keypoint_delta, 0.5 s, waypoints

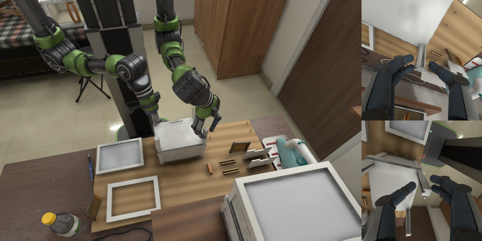R -121 621 487, -1 98 21, -55 -18 82, 29, tips 0 -20 145, 12 25 146, -12 26 147. L 91 619 410, 6 98 -19, 84 6 53, 28, tips 0 22 145, 12 -24 146, -12 -21 146. Base. Camera 842, -1 80 60, 100 1 0

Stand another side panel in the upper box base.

R500462499496499507505502494t500501500i500494500m500492500 L500471508488504504478500505t500502500i500501500m500498500 B500500500
